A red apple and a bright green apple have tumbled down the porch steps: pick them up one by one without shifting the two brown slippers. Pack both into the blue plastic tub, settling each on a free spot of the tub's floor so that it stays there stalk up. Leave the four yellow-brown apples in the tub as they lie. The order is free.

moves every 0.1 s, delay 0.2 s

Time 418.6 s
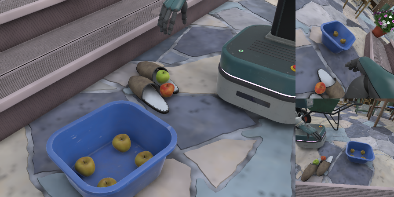C537 R526636557500600500438500422096t515488623i521606624m504606625r487607622l472604602e586585644

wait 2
Ri501500500r500489501l500498501
Ri502500500m501500500r500458494l502476507
Rm502500500r502437467l506446496
Rm502500500r503451448l507440467
Ri501500500l505464455
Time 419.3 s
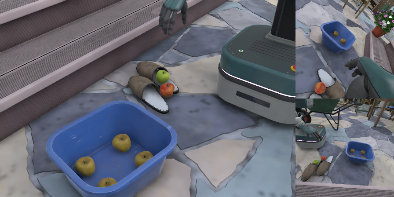C537 R526636557500600500438500422096t515488623i523605624m505606625r487574619l473587608e586585644

Rl501491466
Rl500501485
Ri500498501r500501495
R497503505499500501500t500506501i500492501m500494500e508501500
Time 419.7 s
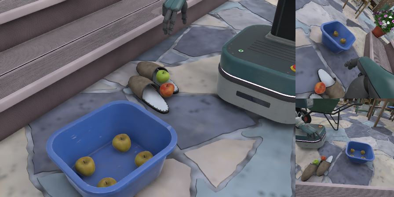C537 R526636557500600500438500422096t515488623i524605624m506606625r490539571l479538563e586585644

R493508513t500511501i500493501m500489500e518505500
R489514523497500502500t500508501i500495500m500495500e527507497
R485519529495499504500t500504500i500497500m500495500e533511494
R484522531495500505500t500505501i500497500l500501499e533518490
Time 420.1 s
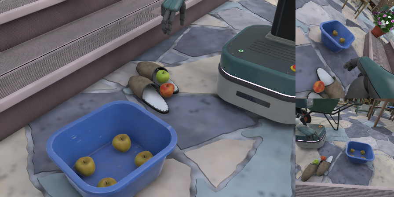C537 R524638560499600499438499421087t515496624i524598626m506598625r490540566l479539560e589586644

R485522528495500505500t500514501i500493501m500493500r500500497l501500498e528524485
R489521522496500503500t500499500i500500499m500499500r500501500l501500500e521526483
R493519515497500502500t500495499i500502499r500500501e515525483
R496514508l500500501e508519487
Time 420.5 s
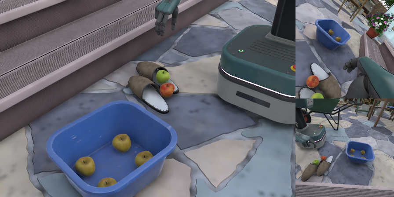C537 R518647573493599491439488422072t515506625i524592626m506593625r490540565l479539559e602593640

Ri500501500
hold
hold
hold
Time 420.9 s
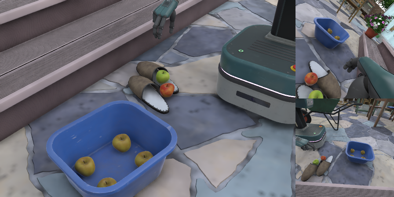C537 R516652576492599489439486422082t515498624i524595625m506595625r490540566l479539560e607601635

hold
R500502499
R500507499e500508500
R500514500e500516500
R500521500e500521500
R500526500e500523499
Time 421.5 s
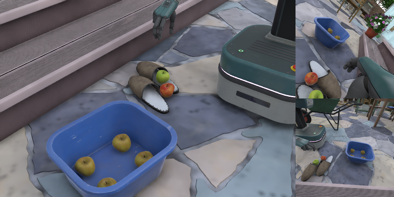C537 R516653576492599489439486422082t515498624i524595625m506595625r490540566l479539560e606602635

R500526499e500523499
R500522499e500522500
R500521500e500521500
R500520500e500520500
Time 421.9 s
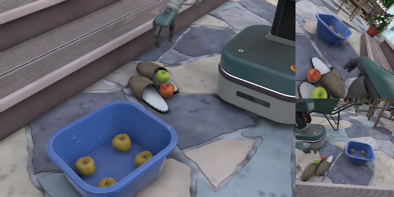C537 R516664576492599489439486422082t515498624i524595625m506595625r490540566l479539560e607611635

R500519500e500520500
R500519499e500520500
R500519499e500520500
R500518500e500519500
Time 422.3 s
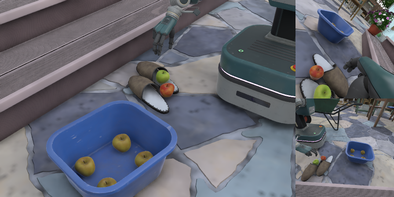C537 R516672576492599489439486422082t515498624i524595625m506595625r490540566l479539560e607620635

R500518500e500519500
R501517500e500518501
R501513500e500517502
R500506500
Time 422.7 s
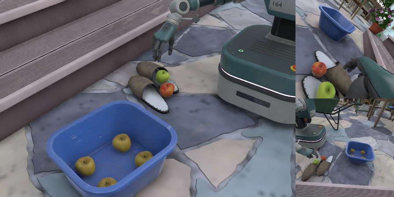C537 R516680576492599489439486422082t515498624i524595625m506595625r490540566l479539560e607628634

hold
hold
hold
hold
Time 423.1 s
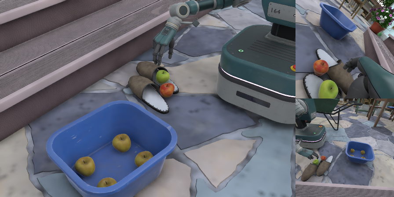C537 R516684576492599489439486422082t515498624i524595625m506595625r490540566l479539560e607632635

R500510499500498501500t500503500i500498500m500499500e501511492
R499521499500496501500t500509501i500495501m500496500r500500498l500500499e503522484
R499530499500495500500t500503501i500497501m500498500r500500499e503530476
R500534499500495500500t500499500i500499500r500500501l500501500e501526478
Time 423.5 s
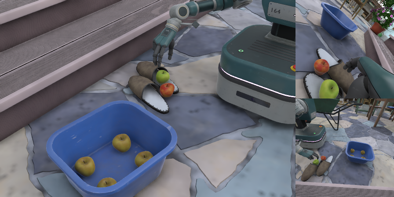C537 R516687575491599489440486421079t515500624i524594625m506594625r490540566l479539560e607634634

R500533499i500501500r500500501l500500501e500517485
R500528499t500497500i500502500e499510491
R500520499501500500500t500500499i500501500e499507494
R500514500t500501500i500499500
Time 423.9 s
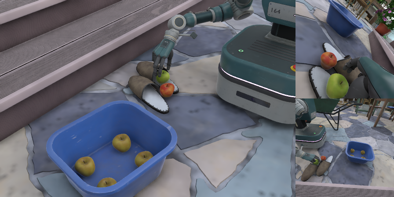C537 R516700575492599488445485418076t515501625i524592626m506592625r490540566l479539560e608644626

R500508500t500501500
R500503500
hold
Rt500502500i500499500m500497500
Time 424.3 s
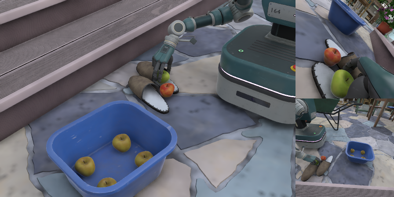C537 R516706575492599489445486418076t515501625i524592626m506593625r490540566l479539560e607646624

Rt500508500i500493500m500492500
Rt500511500i500490500m500488500
Rt500511500i500490500m500488500
Rt500510500i500489500m500488500
Rt500501500i500500499m500499500
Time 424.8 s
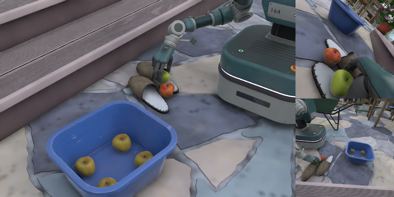C537 R516706575492599489445486418059t515510625i524584626m506583625r490540566l479539560e607646624

Rt500508500i500499500m500498499r500501498l500500498
Rt501516498i499496499m500495498r500500497l501500497
Rt501518498i499493500m500493498r500500497
Rt501518498i499491499m500490498r500500497l501501497
Ri499489499m500489498r500500497
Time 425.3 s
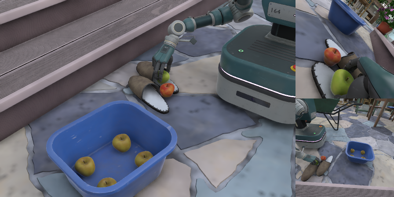C537 R516706575492599489445486418055t515512625i524582625m506581625r490540564l479539558e607646624

Rr500500497l500500498
Ri499490499r500500497l500500498
R500498500
R500488500t500518497i499491499r500501497l500501498
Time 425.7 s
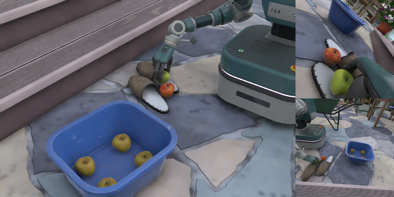C537 R516706575492599489445486418054t515512625i524581625m506580625r491540560l479539555e607646624

R500475500
R499462498
R498455494r499501499l500501499
R495454482500499500500
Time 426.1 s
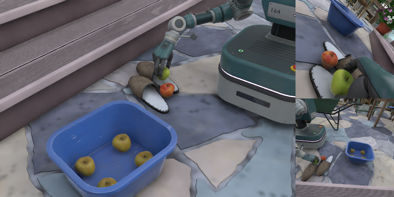C537 R516699575492599489445486418054t515512624i524581625m506580625r491541557l479540552e608644625

R491459468
R487467458r500501499l500501499
R486474452500499500500
R485480449e456518485
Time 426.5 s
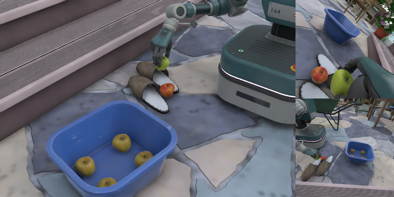C537 R513681565492599489445486417054t515512624i524581625m506580625r490542557l478541552e602641629

R484484447
R484486447500499501500
R484487447
R484487447499499500500
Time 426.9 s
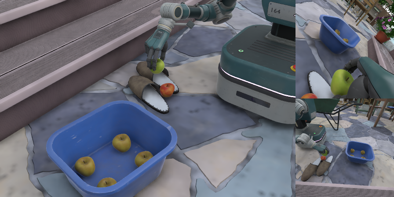C537 R507673543492599489446486417054t515512624i524581625m506580625r490542556l478542551e583648623

R484486447499499500500
R485487447
R485488447500499501500e458506458
R484489447500498500500e462504455
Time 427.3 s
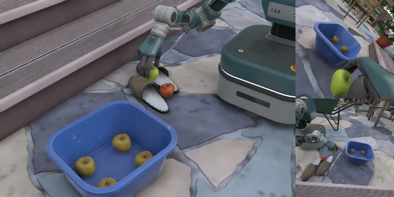C537 R500668521493599488448486416054t515512624i524581625m506580625r490542556l478542551e562652611

R484489447e467502453
R484490446499499501500
R484492446499499501500
R484494446
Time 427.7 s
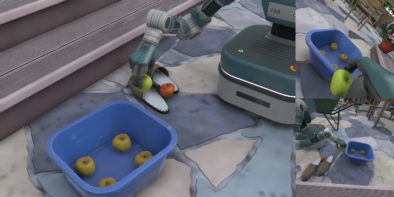C537 R494664498493599489449487415054t515512624i524581625m506580625r490542556l478542551e545653592

R484495445499498500500
R484497445
R484498445
R485500446499499501500
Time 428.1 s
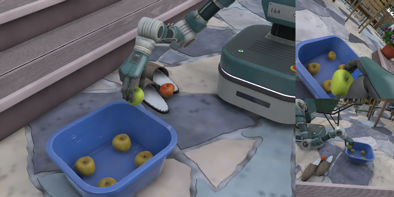C537 R487662474494599489451487414054t515512624i524581625m506580625r490542556l478542551e535652570

R485501447
R487504453
R489507459
R492510468
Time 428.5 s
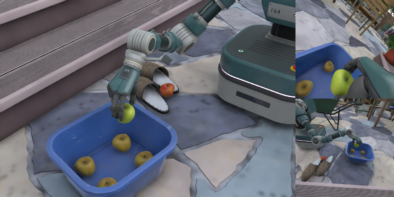C537 R480662452493599489452487413054t515512624i524581625m506580625r490542556l478542551e532646548

R494509476
R497506487
R500502495
hold
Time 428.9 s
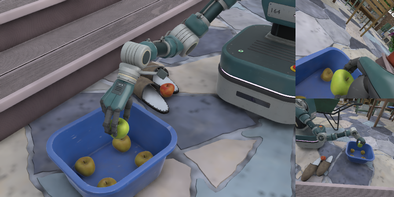C537 R477666440493599489452487413054t515512624i524581625m506580625r490542556l478542551e532641535

hold
hold
hold
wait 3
R503508498500495500500
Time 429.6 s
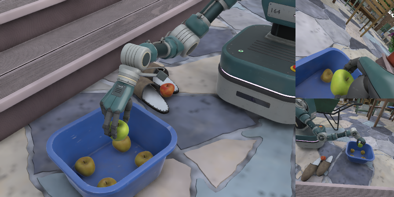C537 R477667439493599488452486413054t515512624i524581625m506580625r490542556l478542551e532641535

R505518496500491500500
R507526495500487500500
R507528494500484500500
R507531495500482500500
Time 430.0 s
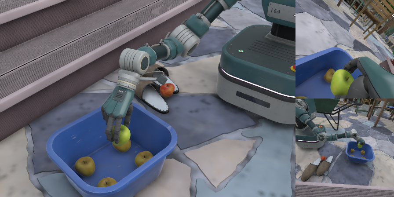C537 R478672438494599487460486409054t515512624i524581625m506580625r490542556l478542551e532641535

R506533495500482500500
R504539496500487500500
R503542497500492500500
R502539499500496500500
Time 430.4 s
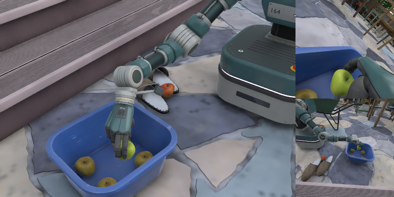C537 R481686436498599487484486402054t515512624i524581625m506580625r490542556l478542551e533640532

R500532500
R500524500
R500517501
R500511500
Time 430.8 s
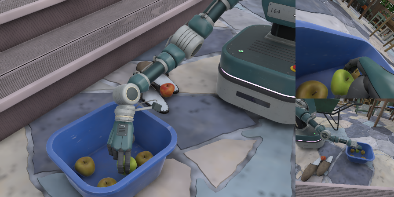C537 R482702435499599486489486402054t515512624i524581625m506580625r490542556l478542551e535638525

R500506500500500501500
R501502500
R500500501
hold
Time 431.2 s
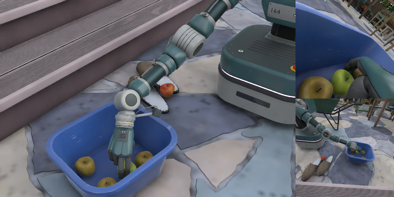C537 R482707435499599486489486402054t515512624i524581625m506580625r490542556l478542551e535635522

hold
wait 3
R500497500
hold
hold
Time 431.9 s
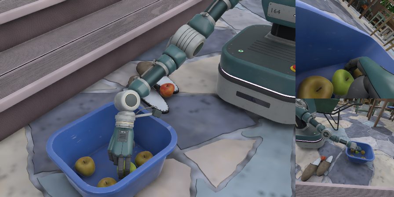C537 R482707435499599486489486402054t515512624i524581625m506580625r490542556l478542551e535635521

hold
R501499501
R501501501
R500502501
R500502500
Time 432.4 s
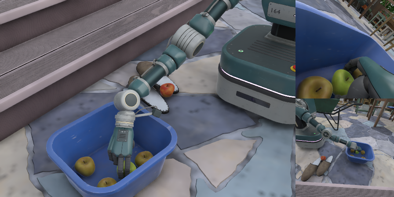C537 R482707435498599486489486402054t515512624i524581625m506580625r490542556l478542551e535635521

R500502500
R501502501
R501498501
hold
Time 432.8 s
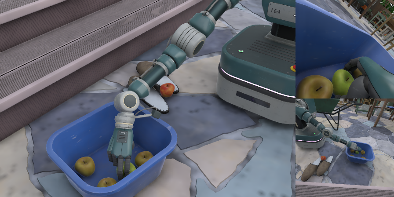C537 R482708435498599486489486402054t515511624i524581625m506580625r490542556l478542551e535633520

hold
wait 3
R501499501t501512499i499495500m500494499
Rt500503500i500499500m500498500
Rt500499500i500501500m500501500
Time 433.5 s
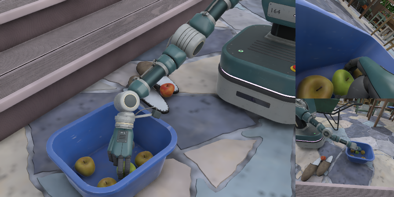C537 R482708435499599486489486402054t515511624i524581625m506580625r490542556l478542551e535634520

Rt500499500i500501500m500501500
Rt500499500i500502500m500502500
Rt500498500i500503500m500503500
Rt500494500i500506500m500508500r500499502l500499501
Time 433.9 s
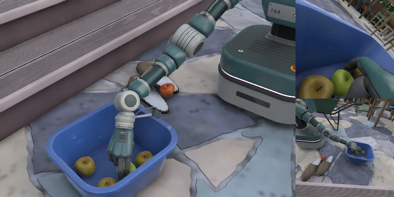C537 R482708435499599486489486402058t515509624i524583625m506581625r490542556l478542551e535634520

Rt500492500i500508500m500509500r500497503l501498505
Rt500495500r500499506l500499503
Rr500499504l501498505
R501496500l501499504
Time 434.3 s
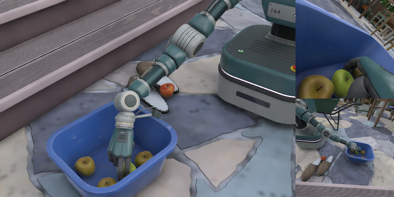C537 R482708435499599486489486402073t515502624i524590625m506590626r490540559l478540554e535634520

R501488500m501501500r500500502l501499504
R501479501r500500502l500500502
R501469500r500500502
R501461501r500500502l500500501
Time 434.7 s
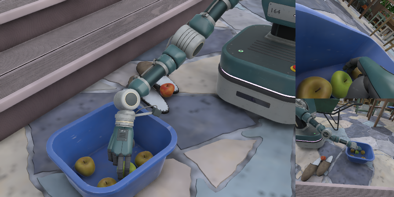C537 R482705435498599486489486402075t515501624i524592625m506592625r490540563l479539559e535636522

R501453500r500500502
R501450501t500497500i500504500m500504500
R502449501
R502452503
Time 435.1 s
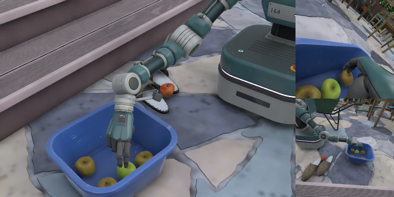C537 R482688435498599486489486402076t515501624i524592625m507592625r490540565l478539560e533639529

R503457507
R504466512
R506477516
R506487516
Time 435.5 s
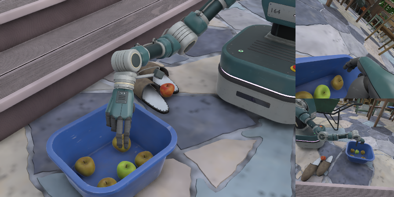C537 R483669437498599486489486402082t515498624i524595625m507596625r490540566l478539560e530638533

R504495510
hold
hold
hold
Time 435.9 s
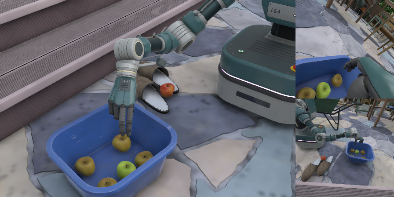C537 R484664443498599486489486402082t515498624i524595625m507596625r490540566l479539560e529639539

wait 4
R504500510
R508500521
R511500533
R514499540501500500500
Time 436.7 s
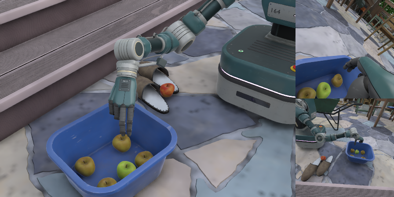C537 R485664444498599486489486402082t515498624i524595625m507596625r490540566l478539560e529640540

R517500546502500499500
R518501549502500499500
R518502551502500499500
R518503551502500499500
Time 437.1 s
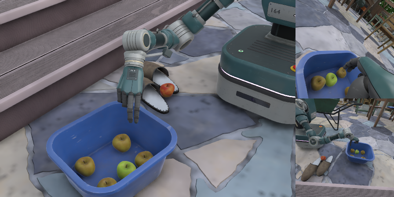C537 R490664460498599487488487402082t515498624i524595625m507596625r490540566l479539560e530646557

R518504551503500499500
R518505551503500499500
R518506550503500499500
R517507550e519497547
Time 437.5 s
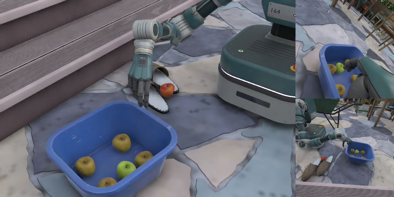C537 R497665482499599490488490401082t515498624i524595625m507596625r490540566l479539560e533648578

R517508550503500499500e524497546
R517509550503500499500e527495544
R517510550503500499500e530494542
R517511550503500500500e534495540
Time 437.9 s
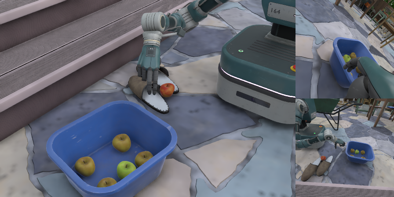C537 R504668503499600493488493401082t515498624i524595625m507596625r490540566l479539560e541647599

R517512550e538495536
R517513549502500499500e541495532
R516515548503500499500e543495527
R515517545e542494523
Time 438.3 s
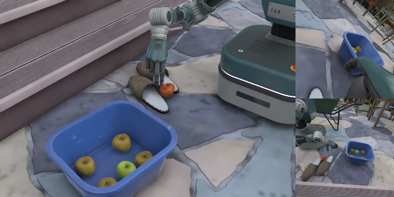C537 R511673525499600496488496401082t515498624i524595625m507596625r490540566l479539560e556645616

R513519539
R511521531502500499500
R507521521
R504519512501500500500
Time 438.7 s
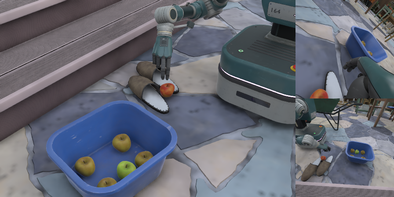C537 R517679544500600498487498401082t515498624i524595625m507596625r490540566l479539560e573643627

R501512505
R501505501
hold
hold
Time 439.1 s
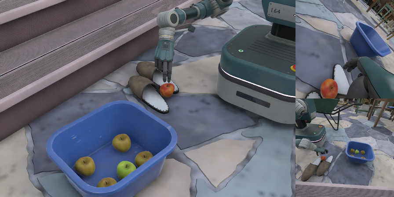C537 R519687551500600500487500401082t515498624i524595625m507596625r490540566l479539560e580642628

R500509500
R501520500
R501530500
R501533500
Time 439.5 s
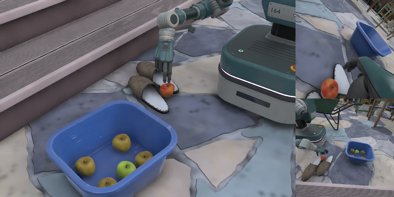C537 R520689550500600500487500401082t515498624i524595625m507596625r490540566l479539560e580643628

R501531500
R501526500t500503500i500497500m500497500
R500520500t500505501i500498500m500498500
R500514500t500511501i500495501m500496500r500501498l500500498
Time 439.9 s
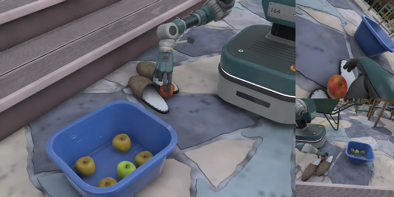C537 R520702551500600500487500401082t515498624i524595625m507596625r490540566l479539560e582646626

R500507500t500502500i500499500m500499500r500500501l501500500
R500502500t500506500i500497500m500497500r500500499l501500499
Rt500495500i500501500m499500500r500500501l500500501
Rt500499500i500499500m500498500
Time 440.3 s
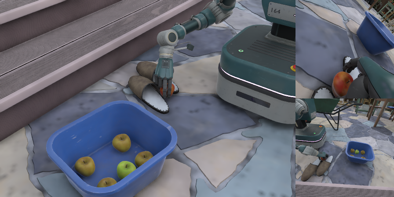C537 R520708551500600500487500401071t515506625i524591626m507592625r490540565l479539559e583647624

Rt500505500i500494500m500493500
Rt500508500i500490500m500488500
Rt500508500i500490500m500488500
Rt500495500i500489500m500488500
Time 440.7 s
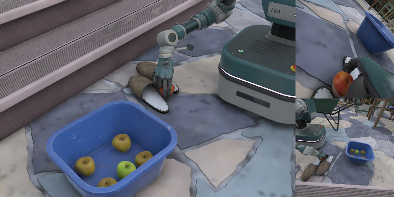C537 R520708551500600500487500401064t515508625i524587626m506587626r490540566l478539560e583647624

Rt500500499i500500499m500499499
Rt501510499i499500499m500499499r500500498l501500498
Rt501520498i499499499m500498498r500500497
Ri499494500m500495499r500500497l501500497
